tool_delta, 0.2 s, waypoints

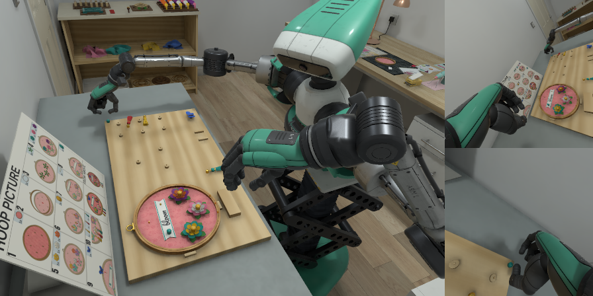R -412 629 986, 0 100 -1, -97 0 -23, 12, tips 18 28 107, 17 66 108, 7 44 74, -10 40 66, -21 39 59. L 63 348 365, -23 97 11, 88 26 -40, 12, tips 15 -33 125, 21 -60 125, 4 -60 126, -12 -61 122, -28 -63 109. Base. Camera 1504, 4 61 79, 100 -6 0

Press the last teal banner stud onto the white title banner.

R495501505499499500499i500500499m500500499r500500500l500499500 L500500500500500500501t500500500i500500500m500500500r500500500l500500500 B500500500
